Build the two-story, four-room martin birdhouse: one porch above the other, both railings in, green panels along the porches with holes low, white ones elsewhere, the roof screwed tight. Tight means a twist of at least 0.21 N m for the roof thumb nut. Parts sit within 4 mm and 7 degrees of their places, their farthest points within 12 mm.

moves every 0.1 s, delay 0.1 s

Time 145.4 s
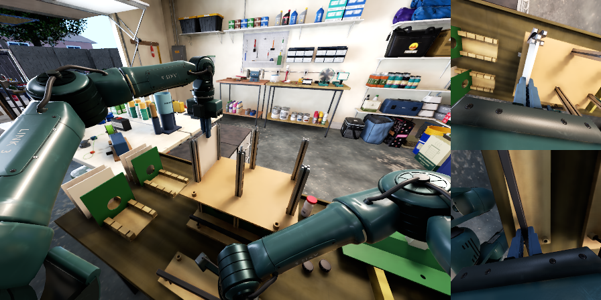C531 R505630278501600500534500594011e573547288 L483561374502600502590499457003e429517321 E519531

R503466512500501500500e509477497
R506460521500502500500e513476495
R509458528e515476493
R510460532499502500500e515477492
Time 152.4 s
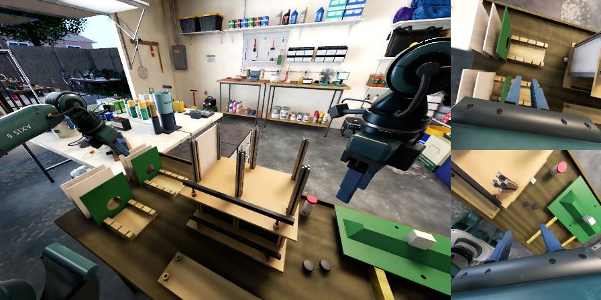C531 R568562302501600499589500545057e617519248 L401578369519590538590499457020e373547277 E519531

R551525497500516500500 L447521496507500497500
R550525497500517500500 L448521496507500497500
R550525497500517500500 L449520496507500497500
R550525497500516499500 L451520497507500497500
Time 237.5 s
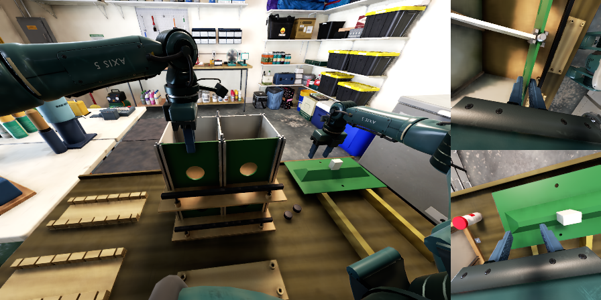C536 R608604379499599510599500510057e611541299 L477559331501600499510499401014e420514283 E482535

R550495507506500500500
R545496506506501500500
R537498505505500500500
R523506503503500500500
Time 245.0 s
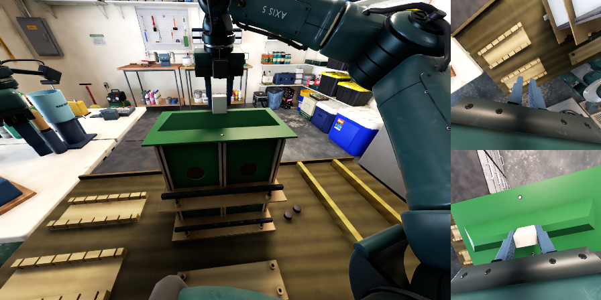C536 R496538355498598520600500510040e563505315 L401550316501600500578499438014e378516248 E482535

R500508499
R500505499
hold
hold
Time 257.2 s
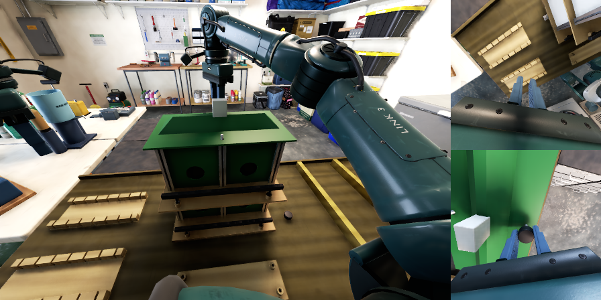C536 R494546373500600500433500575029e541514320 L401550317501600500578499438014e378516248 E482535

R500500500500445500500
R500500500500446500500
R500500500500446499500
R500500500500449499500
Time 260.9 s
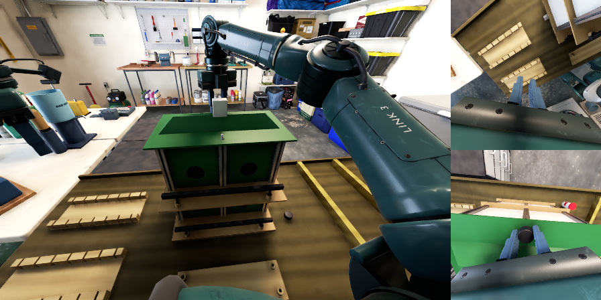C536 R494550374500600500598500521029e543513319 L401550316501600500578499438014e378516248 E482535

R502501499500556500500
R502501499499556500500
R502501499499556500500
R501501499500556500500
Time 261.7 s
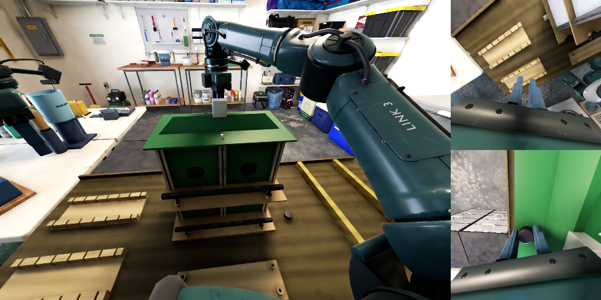C536 R495551374499600500518500402029e543510318 L401550317501600500578499438014e378516248 E482535

R501501500499556499500
R501501500500553500500
R501501500500534500500
hold
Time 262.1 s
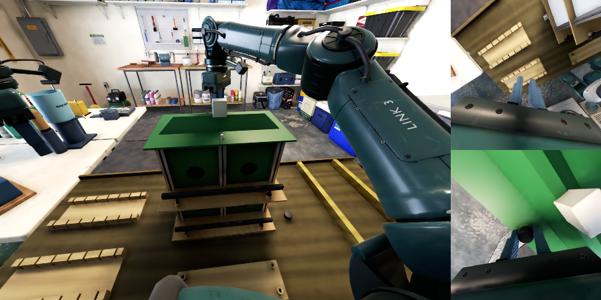C536 R495551374500600500446500416029e543509318 L401550317501600500578499438014e378516248 E482535

hold
hold
R501501500500478500510
R501501500500454500506
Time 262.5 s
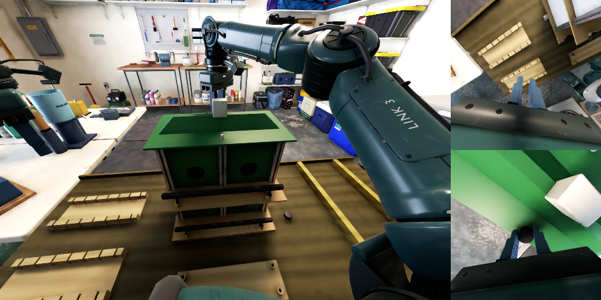C536 R495551374500600500445500417029e543509318 L401550317501600500578499438014e378516248 E482535

R501500500499443500500
R500499500500442500500
R499500500500442500500
R500500500500442500500
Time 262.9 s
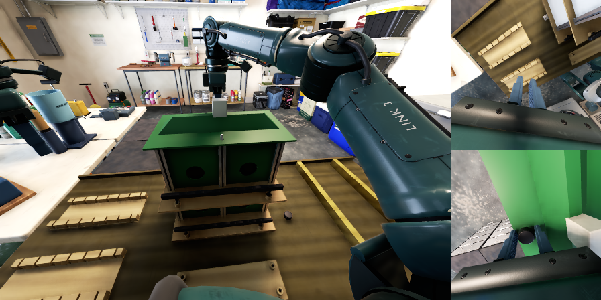C536 R495551373500600500522500402035e544511319 L401550316501600500578499438014e378516248 E482535

R500500500500442500500
R500500500500442500500e500500499
R500500500500442500500
R500499500500442500500
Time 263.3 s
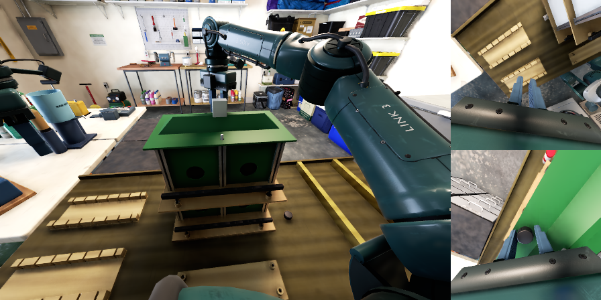C536 R495551374500600499587500451035e543512319 L401550316501600500578499438014e378516248 E482535

R500500500500442500500
R500501500500442501500
R500501500500442500500
R500500500500442500500
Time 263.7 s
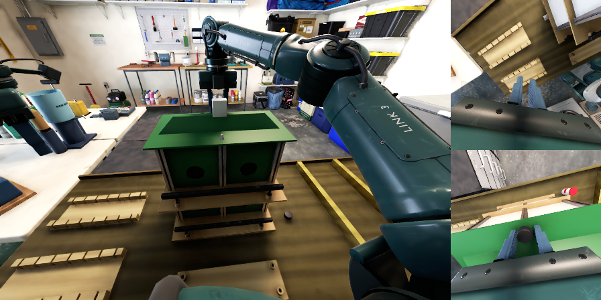C536 R495551373500600499595500532035e544513320 L401550316501600500578499438014e378516248 E482535

R500499500500442500500
R500500500500442500500
R500500500500442500500
R500500500499442500500
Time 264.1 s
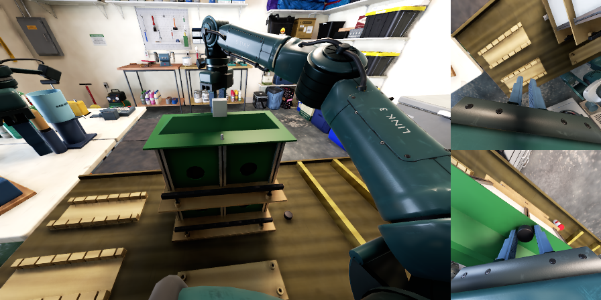C536 R495551373501600500540500592035e544515320 L401550317501600500578499438014e378516248 E482535

R500500500499442500500
R500500500500442501500
R500500500500443501500
R500500500500443500500
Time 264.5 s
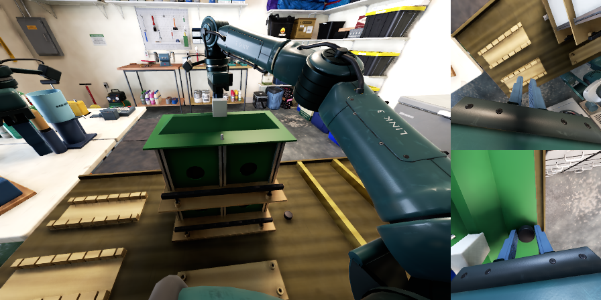C536 R495551374500600500459500591035e544516321 L401550317501600500578499438014e378516248 E482535

R499501500500442500500
R500500500500442500500
R500500500500442500500
R500500500500442500500e500498499
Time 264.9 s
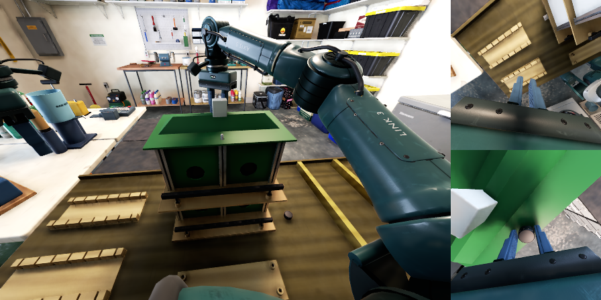C536 R495551373500600500405500531035e544517321 L401550317501600500578499438014e378516248 E482535

R500500500500442500500
R500499500500449500465
R500500500500488500500
R501501500500531500500
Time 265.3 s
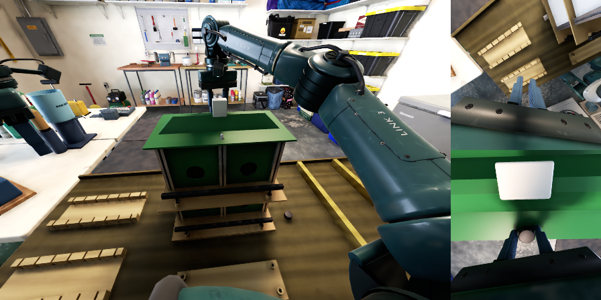C536 R494550373500600500409500459030e544517321 L401550316501600500578499438014e378516248 E482535

R501501500500553500500
R501501501500558499500
R502500501500559500500
R502500501500559500500
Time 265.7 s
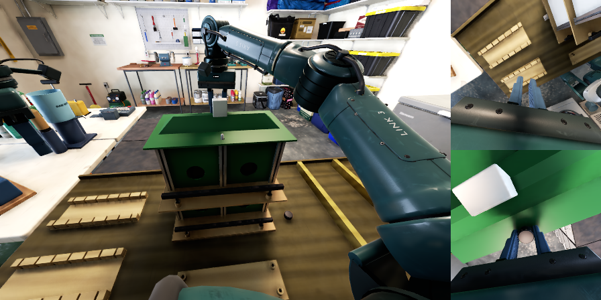C536 R494551373500600500405500530029e544516321 L401550317501600500578499438014e378516248 E482535

R502500500500559499500
R502500500500559499500
R502500500500559500500
R503500500500559500500
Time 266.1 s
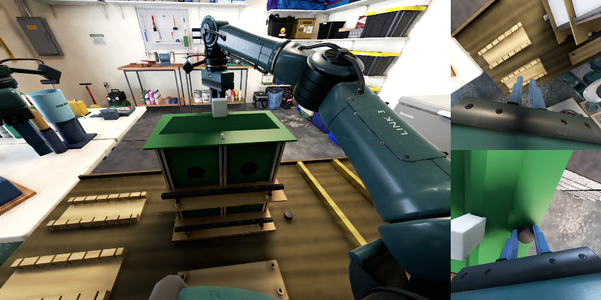C536 R494551373500600500459500591029e544515321 L401550316501600500578499438014e378516248 E482535

R503500500499559499500
R503500500499558499500e499495497
R503500499500558499500
R503500499499559499500
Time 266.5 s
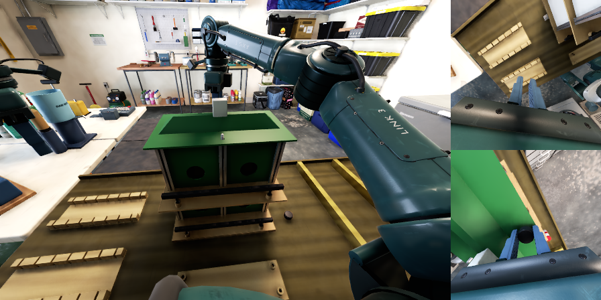C536 R494551374500600500539500592029e544514320 L401550317501600500578499438014e378516248 E482535

R503500499499559500500
R503500499500559500500
R502500499499558500500
R502500499499558500500
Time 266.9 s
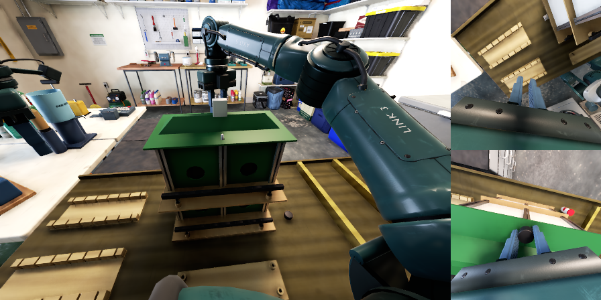C536 R494551374500600500595500532029e544513320 L401550316501600500578499438014e378516248 E482535

R502500499500559500500
R502500499500559500500
R502500499499559500500
R501500499500558500500
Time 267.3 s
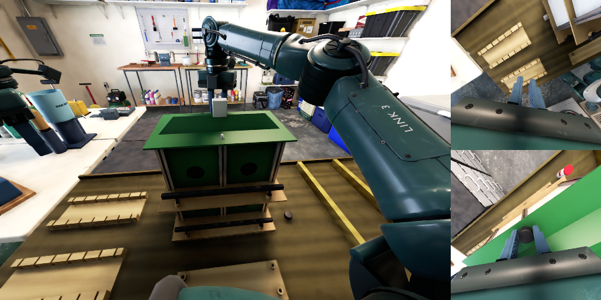C536 R495551374500600500587500451029e544512319 L401550316501600500578499438014e378516248 E482535

R501500499500558500500e499493497
R501500499500558500500
R501500499500559500500
R501500499500558500500
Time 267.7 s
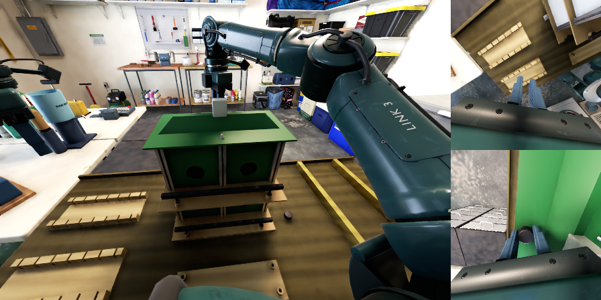C536 R495551374500600500522500403029e543510318 L401550316501600500579499438014e378516248 E482535

R501500499500558500500
R501499500500554500500
R501499500500535500500
R501499500500514500500
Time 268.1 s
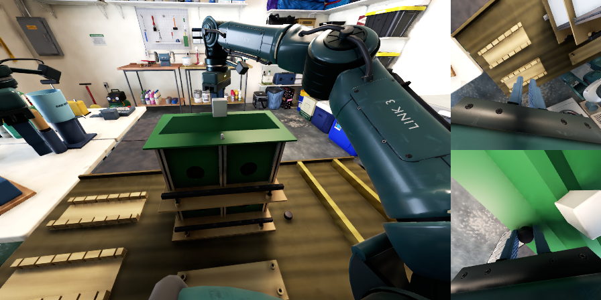C536 R495551373500600500447500415029e543508317 L401550316501600500578499438014e378516248 E482535

hold
hold
R501499500500477500510
R501499500500453500506
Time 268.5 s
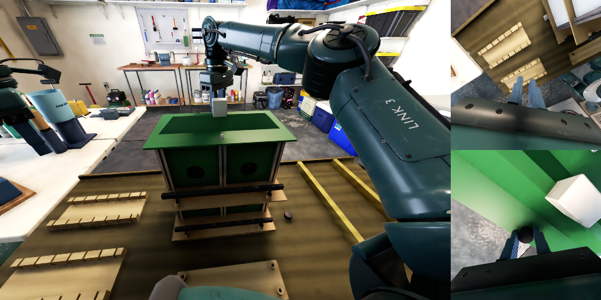C536 R495551373500600500445500417029e543509318 L401550316501600500578499438014e378516248 E482535

R501499500500442500500
R500501500500442500500
R499501500500442500500
R499500500500442500500
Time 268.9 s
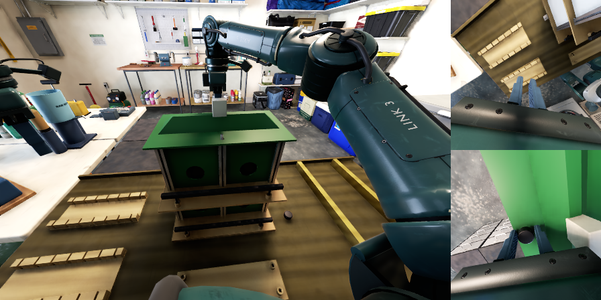C536 R495551374500600500523500403035e544511319 L401549317501600500578499438014e378516248 E482535

R500500500500442500500
R500500500500442500500
R500500500500442500500
R500500500500442500500
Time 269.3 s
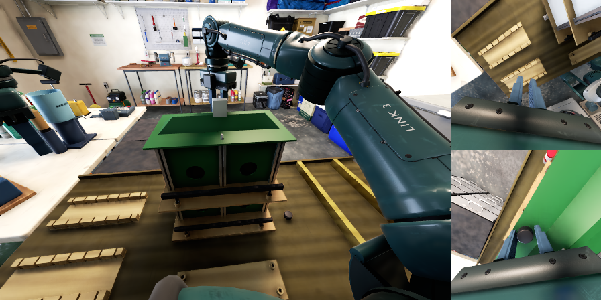C536 R495550374500600500588500452035e543512319 L401550317501600500578499438014e378516248 E482535

R500501500500442500500
R500500500500442500500e500500500
R500500500500442500500
R500499500500442500500
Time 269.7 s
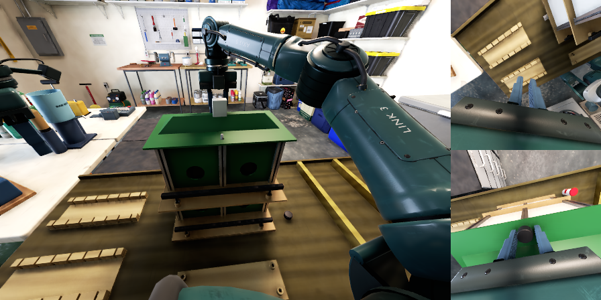C536 R495551374500600499595500533035e543513320 L401550317501600500578499438014e378516248 E482535

R500500500500442500500
R500500500500443500500
R500501500500442500500
R500500500499442500500
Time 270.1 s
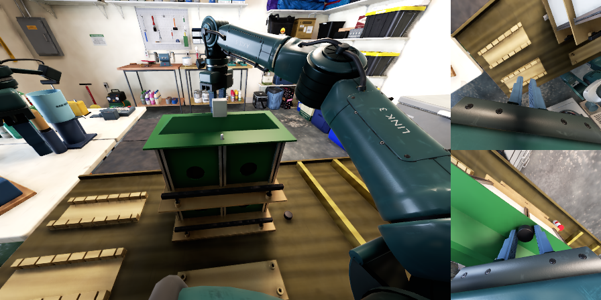C536 R495551373501600500540500592035e543515320 L401550316501600500578499438014e378516248 E482535

R500500500499442500500
R500500500500442501500
R500500500500442501500
R501500500500442500500
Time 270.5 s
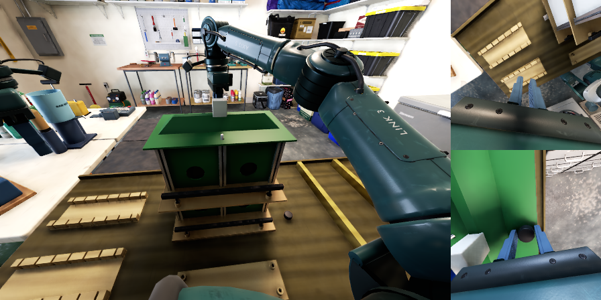C536 R495551374500600500458500591035e544516321 L401550317501600500578499438014e378516248 E482535

R500500500500442500500
R500500500500442500500
R500500500500442500500
R500500500500442500500
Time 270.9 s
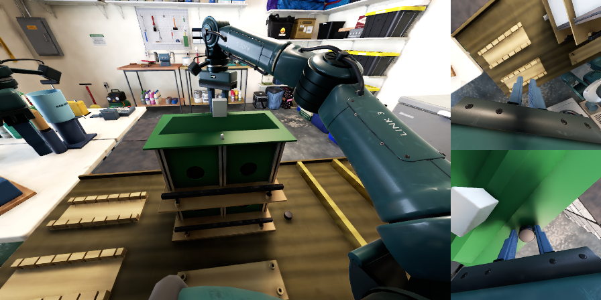C536 R495551373500600500405500530035e544517321 L401550316501600500578499438014e378516248 E482535

R500500500500442500500
R499500500500450500465
R500500500500488500500e499497499
R501500500500531499500
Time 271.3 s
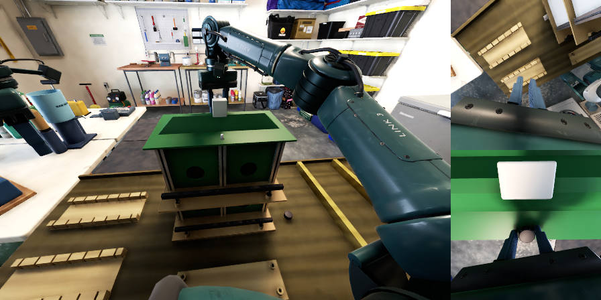C536 R494551373500600500409500458030e544517321 L401550316501600500578499438014e378516248 E482535

R502500500500554500500
R502500500500558500500
R502500500500559499500
R502500500500559499500
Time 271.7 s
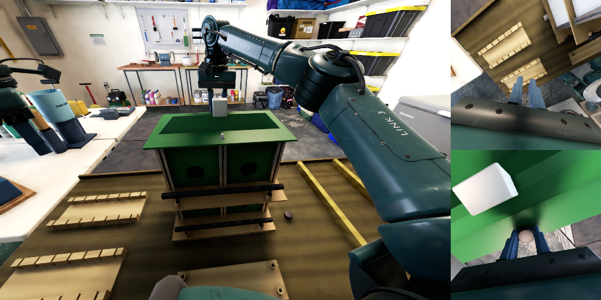C536 R495550373500600500404500529029e544516321 L401549316501600500578499438014e378516248 E482535

R502500500500559500500
R502500500500559499500
R502500500499559499500
R502500500500559500500
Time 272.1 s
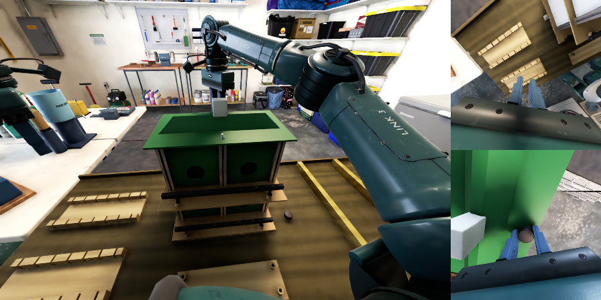C536 R494550373500600500457500590029e543516321 L401549317501600500578499438014e378516248 E482535

R502500500500559500500
R502500500499559500500e500494498
R502500499499559500500
R502500499500559500500
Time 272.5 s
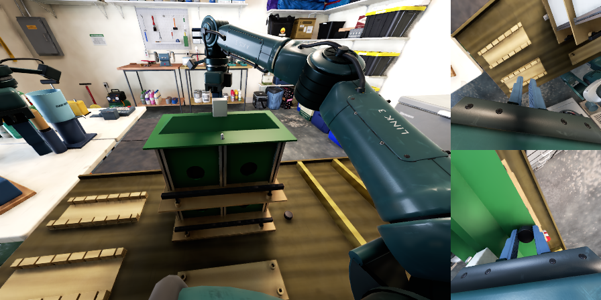C536 R494551374500600500538500592029e544514320 L401550317501600500578499438014e378516248 E482535

R502500499499559500500
R502500499499559500500
R502500499499559500500
R502500499499559500500
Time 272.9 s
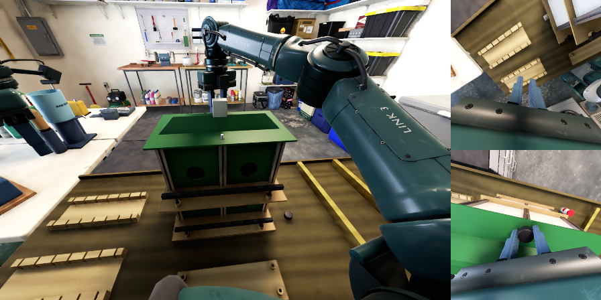C536 R494551374500600500594500534029e544513320 L401550316501600500578499438014e378516248 E482535

R502500499499559500500
R502500499500559500500
R502500499500559500500
R502500499500559500500
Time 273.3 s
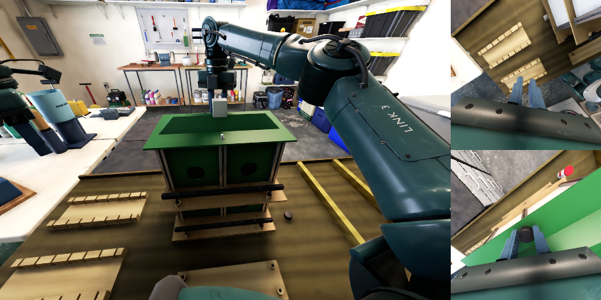C536 R495551374500600500588500453029e544512319 L401550316501600500578499438014e378516248 E482535

R501499499500559500500
R501499499500559500500
R501499499500559500500e498493496
R501499499500559500500
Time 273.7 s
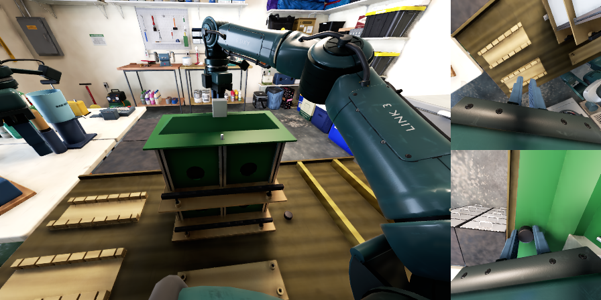C536 R494551373500600500524500403029e543510318 L401550316501600500578499438014e378516248 E482535

R501499500500559500500
R501499500500555500500
R501499500500535500500
R501499500500514500500
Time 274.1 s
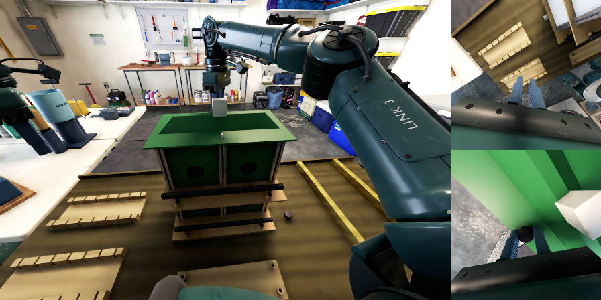C536 R494551373500600500448500415029e543509317 L401549316501600500578499438014e378516248 E482535

hold
hold
R501499500500477500510
R501499500500453500506
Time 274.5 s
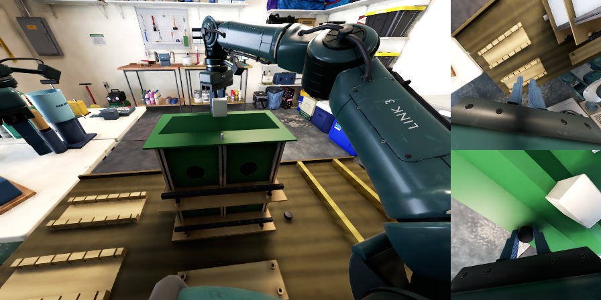C536 R494551373500600500446500416029e543509318 L401549316501600500578499438014e378516248 E482535

R501499500500443500500
R500501500500442500500
R499501500500442500500
R500500500500442500500
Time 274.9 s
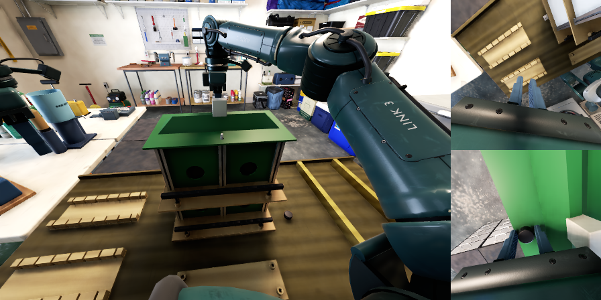C536 R495550374500600500524500403035e543511319 L401549317501600500578499438014e378516248 E482535

R500500499500442500500
R500500499500442500500
R500500500500442500500
R500500500500442500500
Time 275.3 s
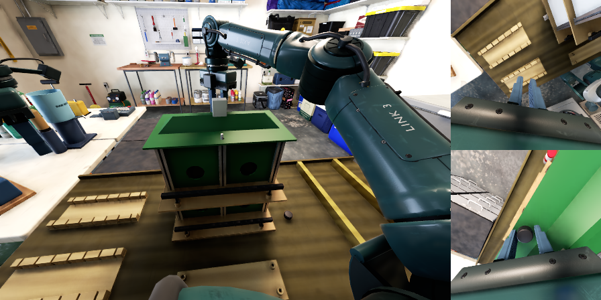C536 R495550373500600500588500452035e543512319 L401549317501600500578499438014e378516248 E482535

R500501500500442500500
R500500500500442500500
R500500500500442500500e500499500
R500500500500442500500
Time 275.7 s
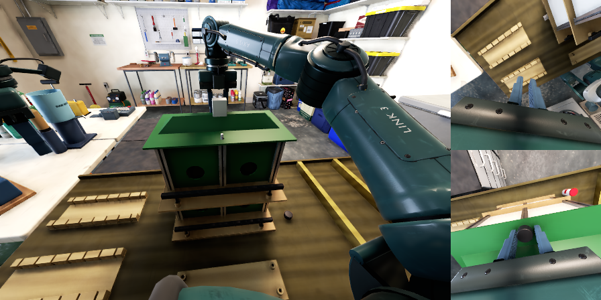C536 R495550373500600499594500533035e543513320 L401549316501600500578499438014e378516248 E482535

R500500500500442500500
R500500500500442500500
R500500500500442500500
R500500500499442501500
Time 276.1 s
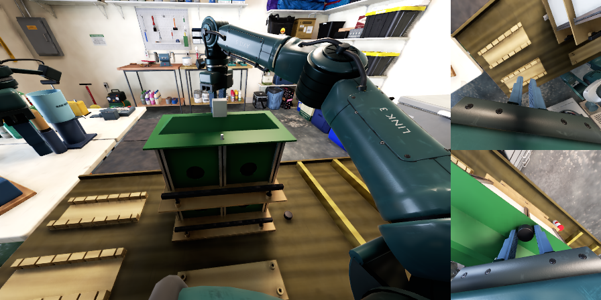C536 R495551373501600500538500592035e544514320 L401550317501600500578499438014e378516248 E482535

R500500500499442500500
R500500500500442500500
R500500500500442500500
R500500500500442500500
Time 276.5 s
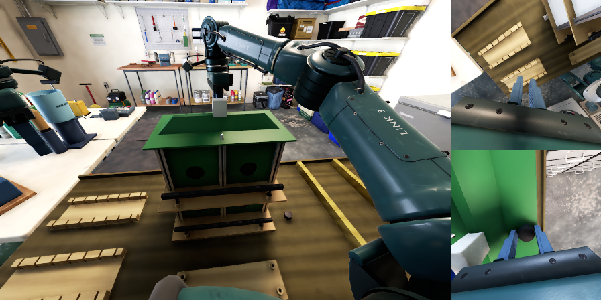C536 R495551373501600500457500590035e544516321 L401550316501600500578499438014e378516248 E482535

R500500500500442500500
R500500500500442500500
R500500500499442500500
R500500500499442500500
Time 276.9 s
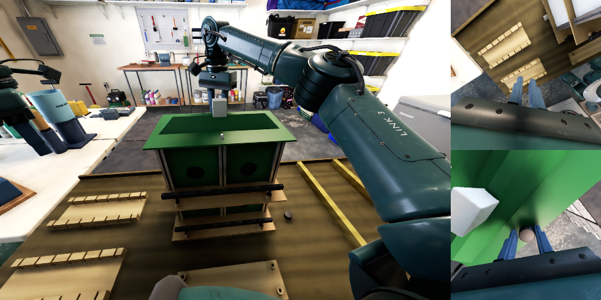C536 R495551373501600500404501529035e544517321 L401550317501600500578499438014e378516248 E482535

R500500500500442500500
R500500500500450501465
R500500500500488500500
R500500500500531500500
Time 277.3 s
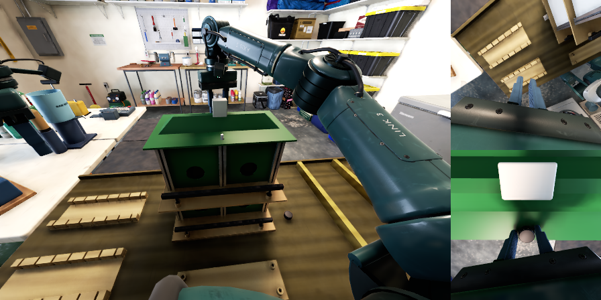C536 R494551373500600500410500457030e544518322 L401550317501600500578499438014e378516248 E482535

R501500501500554499500e499495497
R501500501500558499500
R502500501500558499500
R502500501500559499500
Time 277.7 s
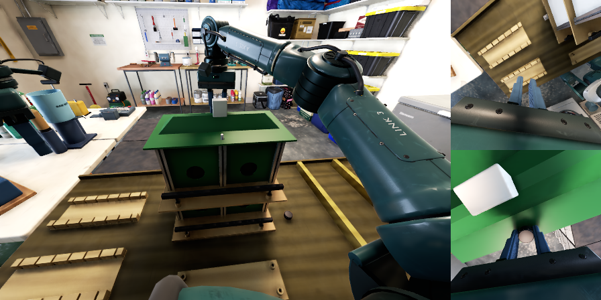C536 R494551373500600500404500529029e544516321 L401550317501600500578499438014e378516248 E482535

R502500501500559499500
R503500501500559499500
R503500500500559499500
R503500500500559499500
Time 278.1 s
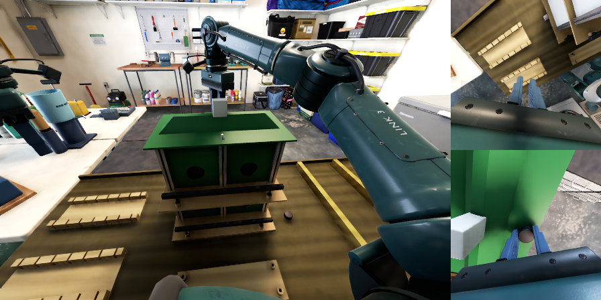C536 R494551373500600500457500590029e544516321 L401550317501600500578499438014e378516248 E482535

R503500500500558499500
R503500500500558499500
R503500499499559499500
R503500499499559499500e499494497
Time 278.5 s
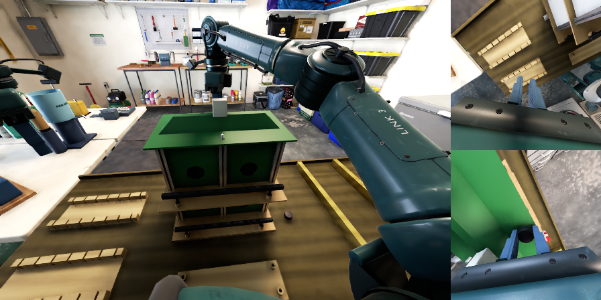C536 R494551374500600500538500593029e544515320 L401550316501600500578499438014e378516248 E482535

R503500499499558499500
R503500499499558500500
R503500498500559500500
R502500498500559500500
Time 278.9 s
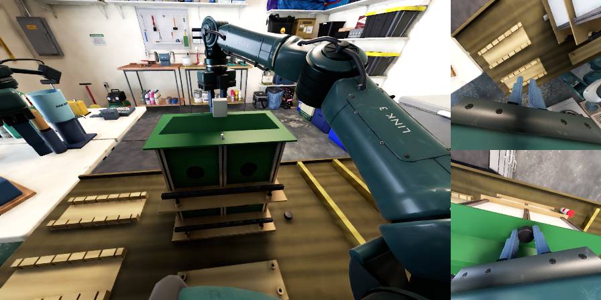C536 R494551374500600500594500534029e544513320 L401550316501600500578499438014e378516248 E482535

R502500498499558500500
R502500498499558500500
R502500498499558500500
R501499498500558500500
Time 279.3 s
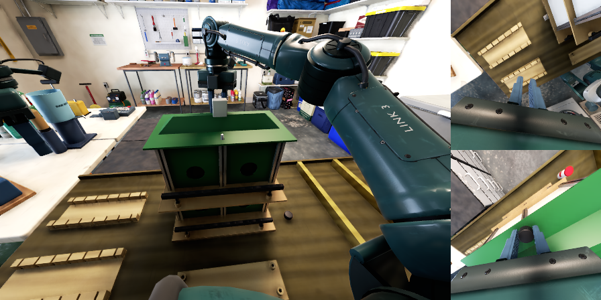C536 R495551374500600500588500453029e544512319 L401550316501600500578499438014e378516248 E482535

R501499498500559500500
R501499499500559500500
R501499499500558500500
R501499499500558500500
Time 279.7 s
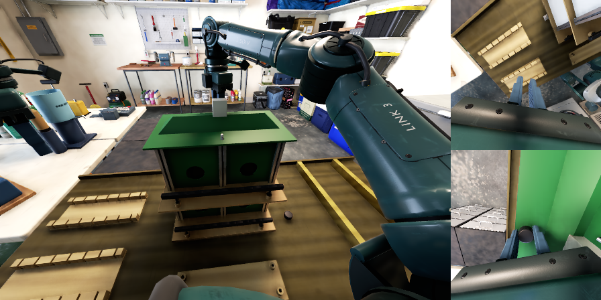C536 R495551374500600500524500403029e544511319 L401550316501600500578499438014e378516248 E482535

R500499499500558500500
R500499500500554500500e497493496
R501499500500535500500
R501499500500514500500
